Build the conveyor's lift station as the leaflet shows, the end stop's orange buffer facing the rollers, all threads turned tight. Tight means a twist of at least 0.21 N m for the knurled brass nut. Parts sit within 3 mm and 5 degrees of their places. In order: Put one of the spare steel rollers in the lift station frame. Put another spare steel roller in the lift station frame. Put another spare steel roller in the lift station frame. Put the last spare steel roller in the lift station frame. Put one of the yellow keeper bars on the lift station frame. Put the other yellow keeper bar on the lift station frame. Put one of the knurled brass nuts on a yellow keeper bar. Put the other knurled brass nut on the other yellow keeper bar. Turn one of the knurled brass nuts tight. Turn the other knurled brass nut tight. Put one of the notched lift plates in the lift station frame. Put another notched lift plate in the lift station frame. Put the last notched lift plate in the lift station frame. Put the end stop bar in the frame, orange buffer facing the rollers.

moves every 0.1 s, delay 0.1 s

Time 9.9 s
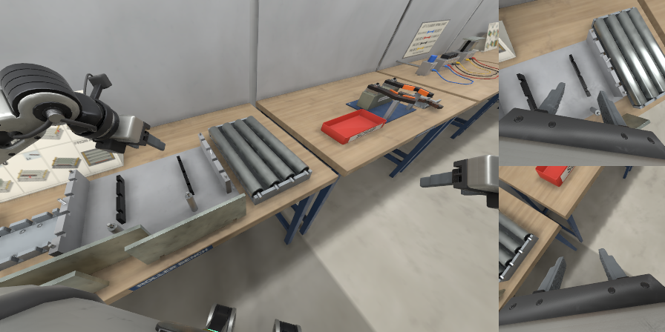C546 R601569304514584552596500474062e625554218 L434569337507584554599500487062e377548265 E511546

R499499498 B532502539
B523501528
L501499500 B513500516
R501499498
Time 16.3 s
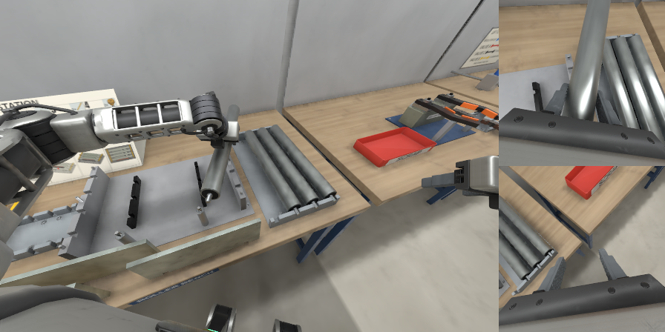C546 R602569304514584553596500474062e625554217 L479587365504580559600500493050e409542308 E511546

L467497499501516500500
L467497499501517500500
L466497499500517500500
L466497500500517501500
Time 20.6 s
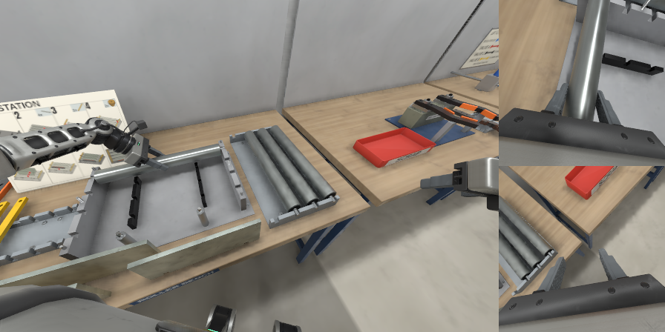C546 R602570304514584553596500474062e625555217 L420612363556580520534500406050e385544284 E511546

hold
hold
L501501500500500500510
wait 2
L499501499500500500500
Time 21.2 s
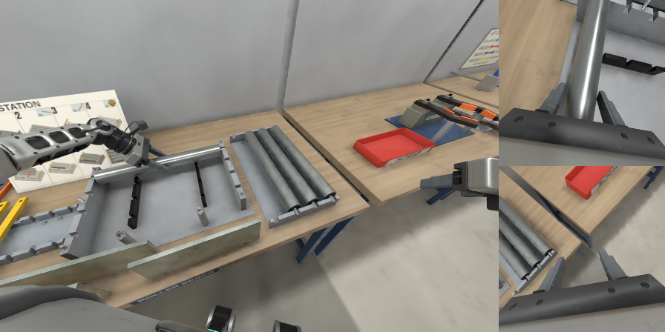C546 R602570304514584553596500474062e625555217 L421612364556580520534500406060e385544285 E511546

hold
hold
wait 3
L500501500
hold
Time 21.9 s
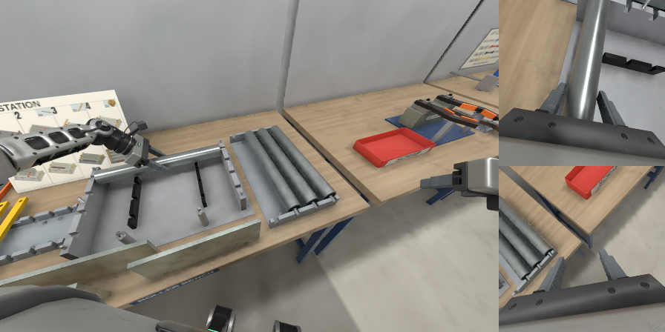C546 R602570304514584553596500474062e625555217 L420613363556580521535500406060e385544284 E511546

L500501500
hold
hold
L500489500
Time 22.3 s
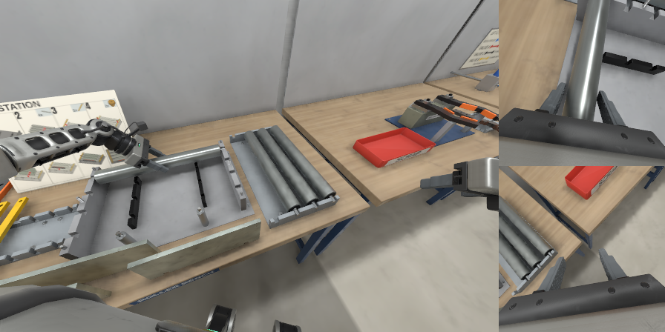C546 R602570304514584553596500474062e625555217 L420613363556580520535500406060e385544284 E511546

L502476500500499500500
L509465504500495500500
L518463508500491500500
L527473512500486500500
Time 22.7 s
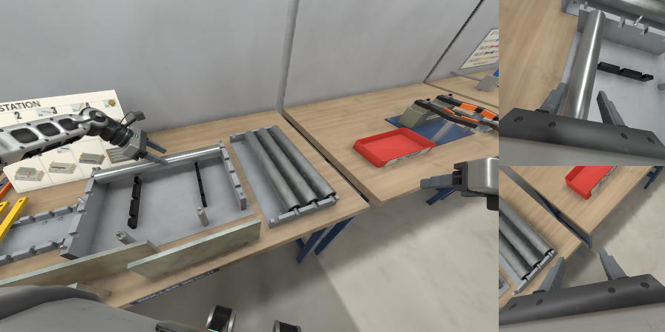C546 R602570304514584553596500474062e625555217 L423602364555580523539500408060e383541283 E511546

L534487515500483500500
L538495516500481500500
L538496516500481500500
L537496516500481500500
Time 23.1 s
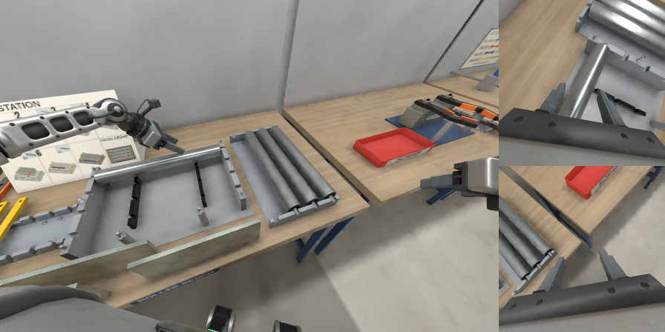C546 R602570304514584553596500474062e625555217 L437596371547581536561500421060e384539285 E511546

L537496516500480499500e514496520
L537496514500480499500e517497522
L537495512500480500500e520498523
L538496509500480500500e524502524
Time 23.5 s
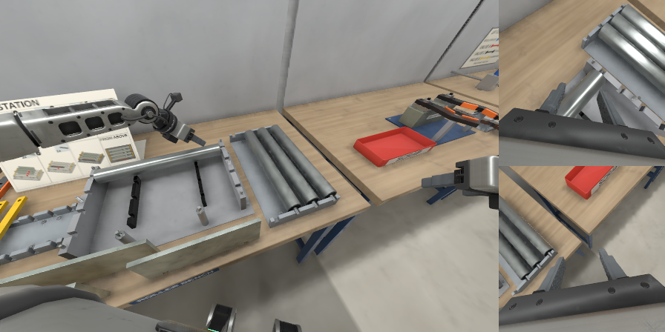C546 R601569304514584553596500474062e625554218 L453594377535581548581500441060e390537293 E511546

L539496506500480500500e527504524
L540496503500480500500e531503525
L541496500500480500500
L542496497500480499500
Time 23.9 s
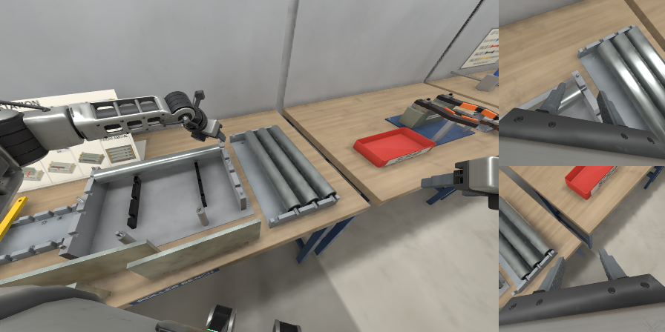C546 R602569304514584553596500474062e625554218 L470593379520581556594501466060e401538303 E511546

L544496494500481499500
L544496491500481500500
L544496490500480500500
L544496489500480500500
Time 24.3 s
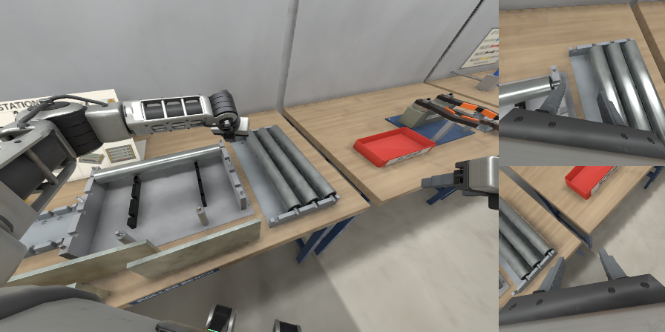C546 R602569304514584553596500474062e625554218 L489591376503581559600500494060e419540313 E511546

L544497489500481500500
L544496489500481500500e561497507
L542496490500482500500
L533497491500486500500
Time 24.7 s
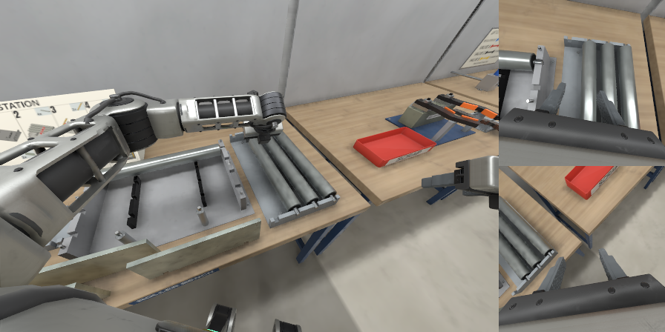C546 R602569304514584553596500474062e625554218 L508589372486581558597500523060e444541318 E511546

L522498493500491500500
L511499497500495500500
hold
hold
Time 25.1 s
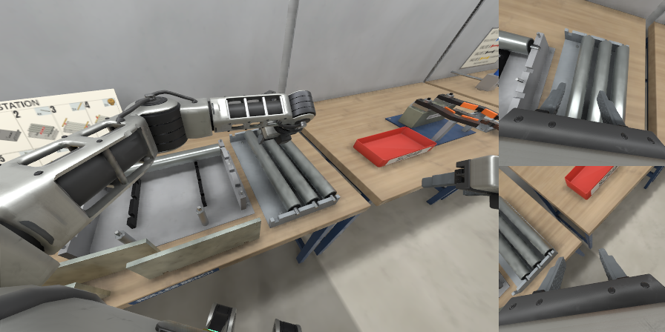C546 R602569304514584553596500474062e625554218 L516588370479581555594500535060e459540317 E511546

hold
L500511501
L500523501
L500534500
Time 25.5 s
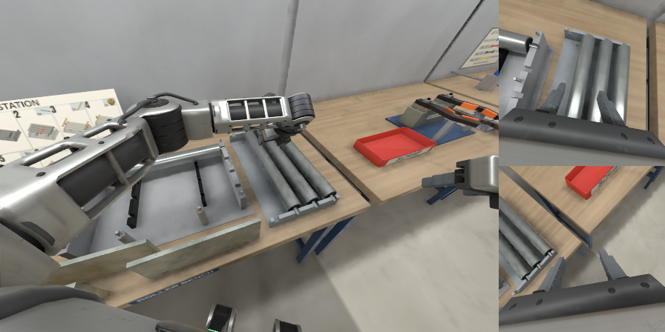C546 R602569304514584553596500474062e625554218 L516591370479581555594500535060e459541317 E511546

L500538500
L500539500
L500536500
L500532500
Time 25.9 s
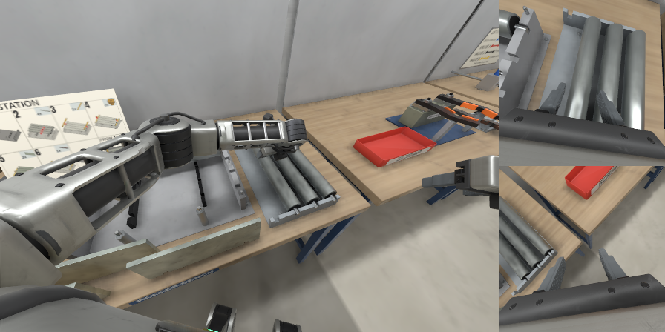C546 R602569304514584553596500474062e625554218 L516607370479581555594500535060e461548315 E511546

L500528500
L501522500
L500516500
L500508500
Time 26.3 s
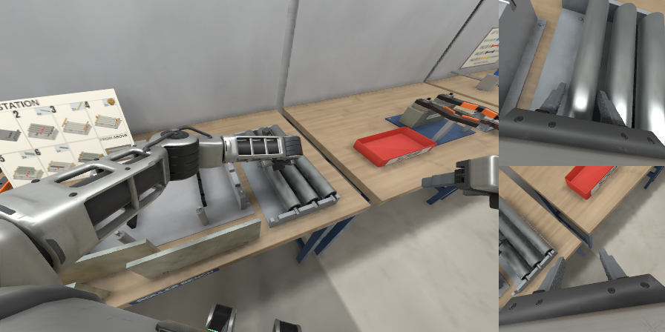C546 R602569304514584553596500474062e625554218 L516618370479581555594500535060e464554312 E511546

hold
hold
L500501500500500500460
L500501500500500500460
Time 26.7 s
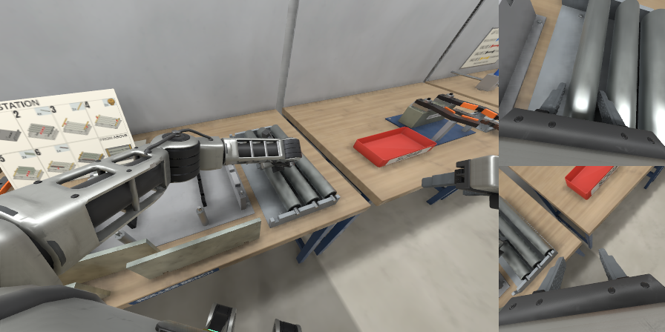C546 R602569304514584553596500474062e625554218 L516619370480581556594500535060e464555312 E511546

L500500500500500500460
L500500500500500500490
L500500500500500500490
L500500500500500500490
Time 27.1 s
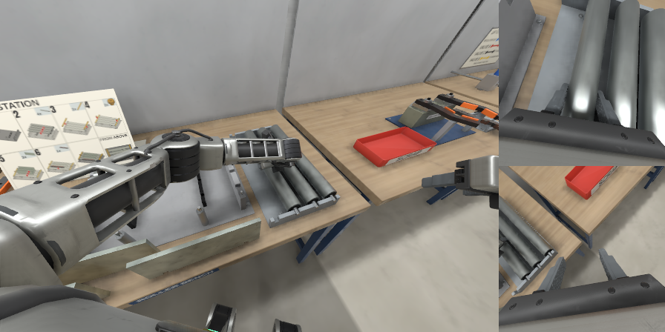C546 R602569304514584553596500474062e625554218 L516619370480581556594500535050e464555312 E511546

hold
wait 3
L500489500
L500476500
L500456502501501500500
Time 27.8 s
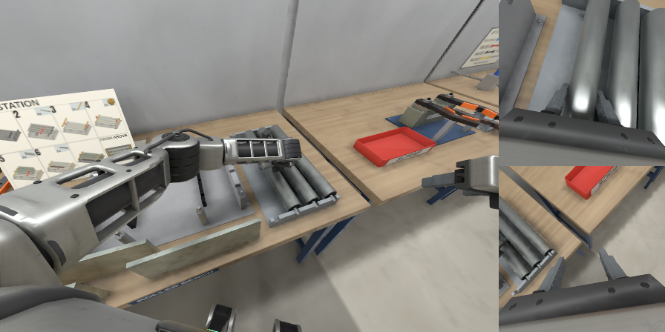C546 R602569304514584553596500474062e625554218 L516619369480581555594500535050e463555312 E511546

L497445499501502500500
L486449497501507500500
L473460495501513500500
L464474494501517500500
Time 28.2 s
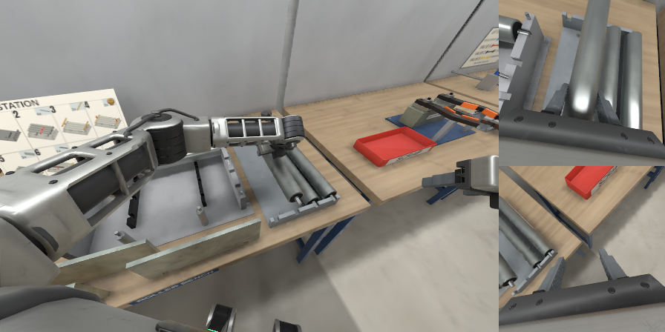C546 R601569304514584553596500474062e625554218 L514600369483581556596500529050e455546316 E511546

L462483493501518500500
L462488492500518501500
L462488492500518501500
L461488492501518500500
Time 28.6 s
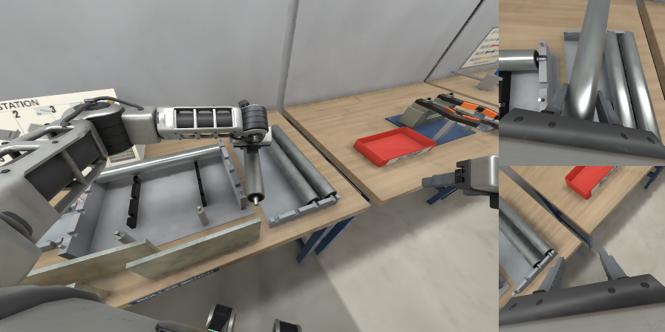C546 R602569304514584553596500474062e625554218 L498593366499581559600500502050e430542316 E511546

L461488491501518499500
L462488490501518500500e449488474
L462487490501518500500e454486471
L462488490500518500500e456488467
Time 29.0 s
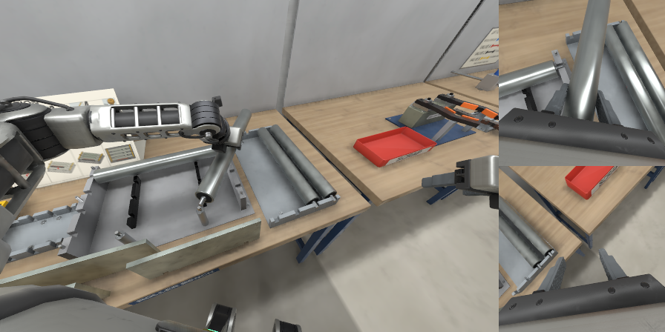C546 R602569304514584553596500474062e625554217 L482590362516581557596500473050e406538306 E511546

L461489490500518500500e461490465
L461489491501517500500e466492464
L461489490501517500500e471493464
L461489490501518500500e475492465
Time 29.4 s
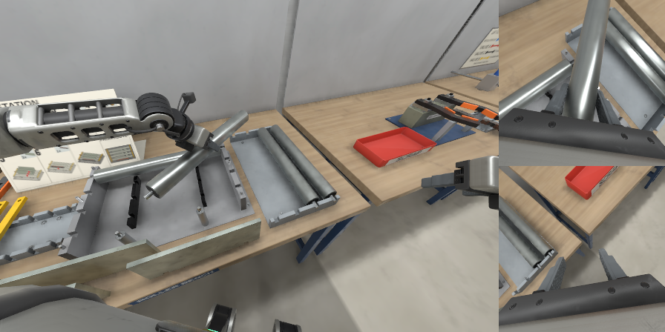C546 R602569304514584553596500474062e625554217 L466586358532581550585499447050e388534291 E511546

L461489490501518500500
L461489490501517500500
L460489490500517501500
L460490489500518501500
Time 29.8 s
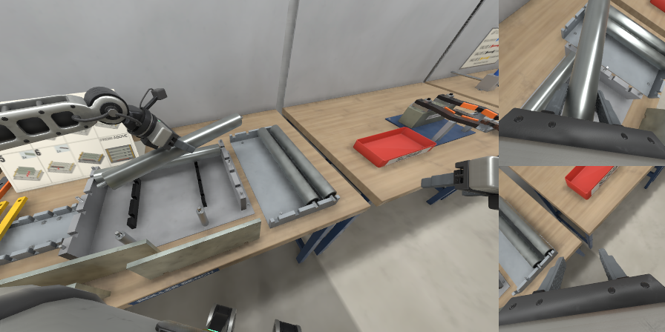C546 R602569304514584553596500474062e625555217 L449582353545580539567499425050e379531276 E511546

L461491489500518500500
L462497489500517500500
L466506490500516500500
L477523493500510501500
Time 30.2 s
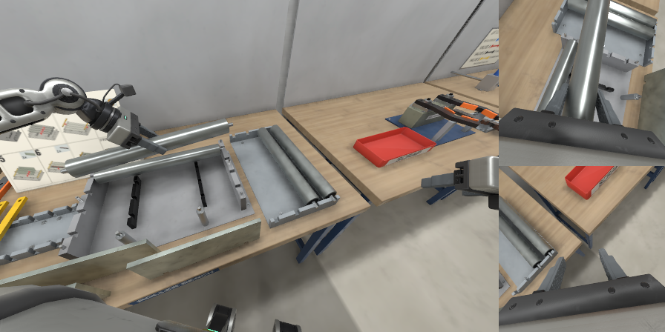C546 R602569304514584553596500474062e625554217 L433580349554580526543500410050e375530268 E511546

L490537497500504501500
L498544498
L500542499
L499535499
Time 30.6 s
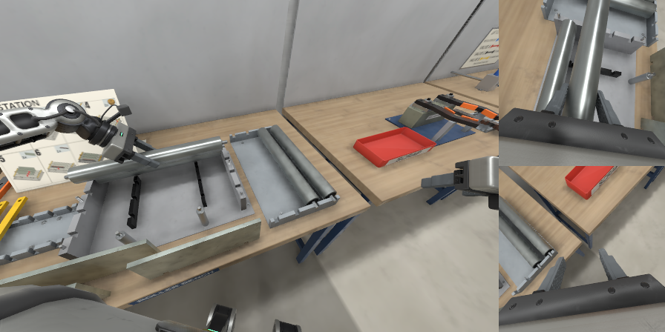C546 R602569304514584553596500474062e625554217 L426594347556580520534500406050e376532269 E511546

L500525499
L500512499
hold
hold
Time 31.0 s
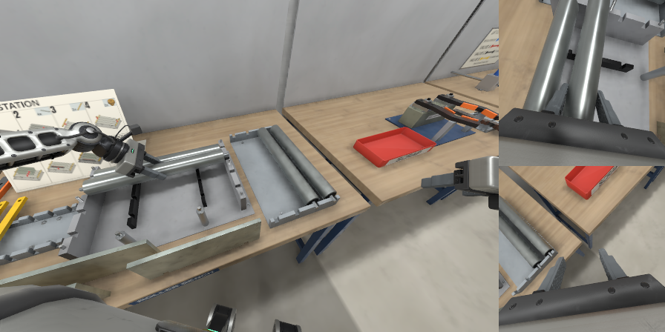C546 R602569304514584553596500474062e625554217 L427606347556581520534500406050e377534272 E511546

hold
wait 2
L500496500
hold
hold
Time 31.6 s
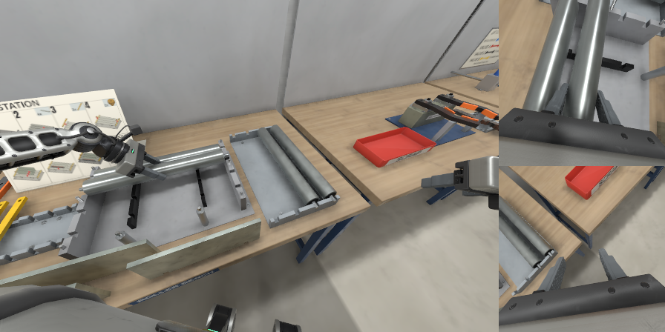C546 R602569304514584553596500474062e625554217 L426606347556581520534500406050e377534272 E511546

L500497499
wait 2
L500499499500500499500
L500502498
L500503498
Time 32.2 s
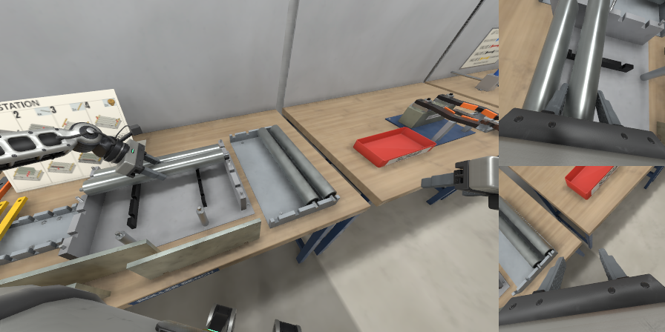C546 R602569304514584553596500474062e625554217 L427606347556580520534500406050e377534272 E511546

L500503499
L500503500
L500503500
L500503499
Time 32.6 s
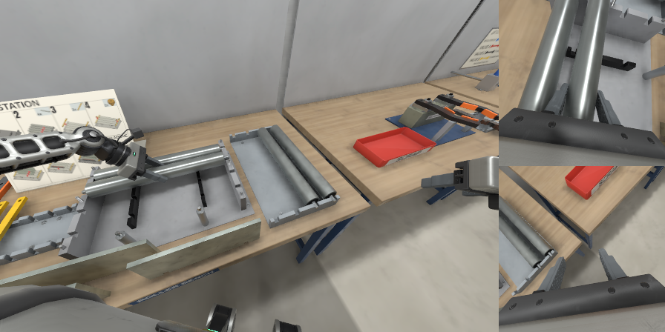C546 R602569304514584553596500474062e625554217 L427609347556580520534499406050e377535272 E511546

L500503499
L500503499
L500503500
hold
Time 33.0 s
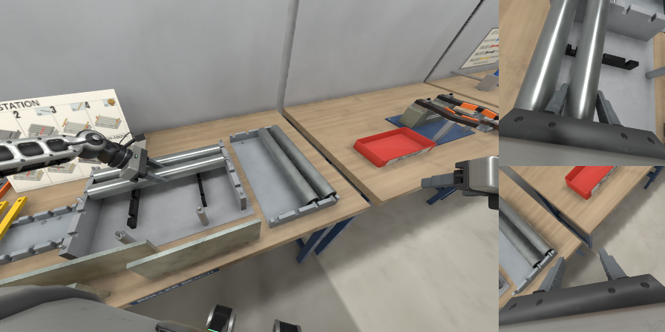C546 R602569304514584553596500474062e625554217 L427611347556580520534500406050e378536273 E511546

hold
hold
L500500499500500500510
hold
hold
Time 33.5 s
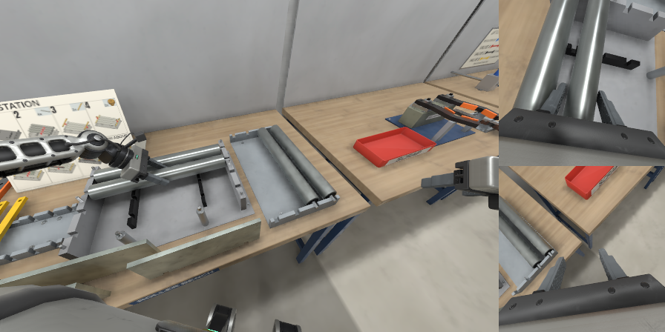C546 R602569304514584553596500474062e625555218 L427612347556581520534500406060e378536274 E511546

hold
hold
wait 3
L500501500
hold
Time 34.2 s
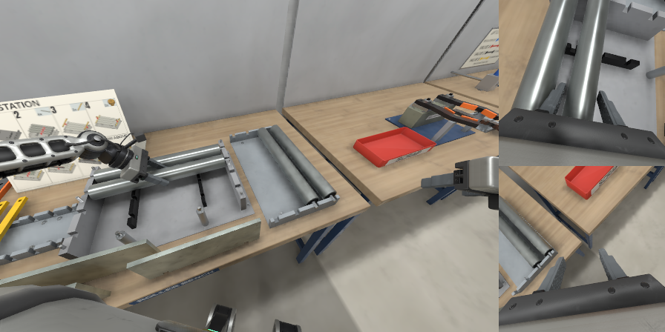C546 R602570304514584553596500474062e625555218 L427612347556581520534500406060e378536274 E511546

L500501500
hold
hold
hold
L500489500
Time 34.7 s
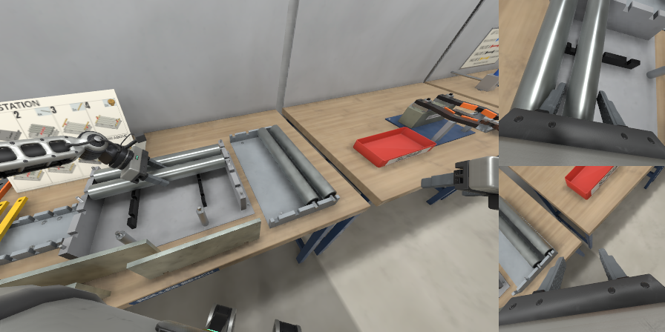C546 R602569304514584553596500474062e625555218 L427612347556581520534500406060e378536274 E511546

L500477500500499500500
L501464499500496500500
L502458498500492500500
L504464497500487500500
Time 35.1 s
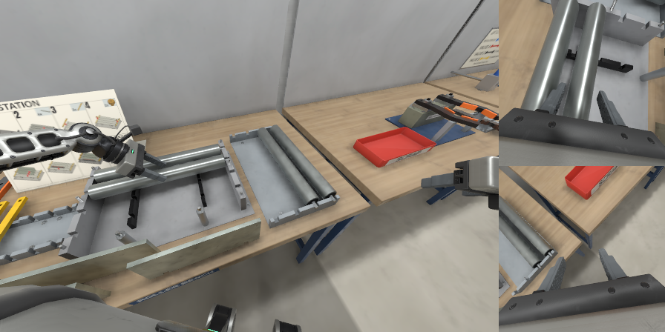C546 R602569304514584553596500474062e625555218 L427604347555581521537499407060e376534270 E511546

L505475496499484500500
L505482495499482500500
L505483495499481501500
L505483495499481501500
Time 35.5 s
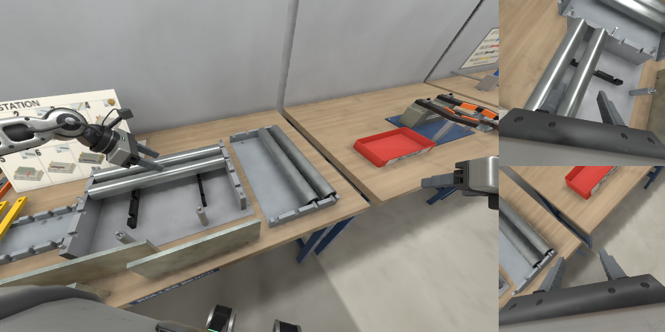C546 R602569304514584553596500474062e625555218 L428591345549581532556499417060e374530263 E511546

L505484495499482500500
L505484495499482500500
L505484494499481500500
L504484494499481501500e499501498
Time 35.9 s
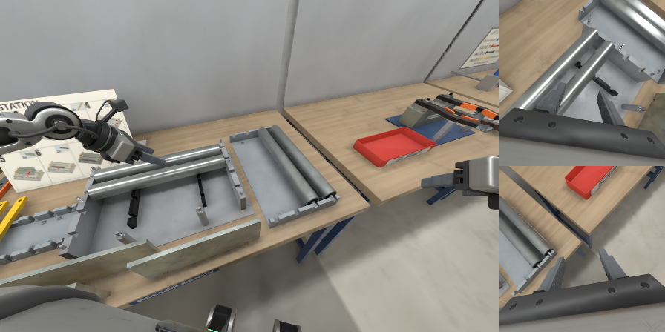C546 R602569304514584553596500474062e625554218 L431584343537582543577499436060e373528258 E511546

L504485494499481501500e500502501
L505484494499481500500e501502504
L505484494499481500500
L504485494499482500500
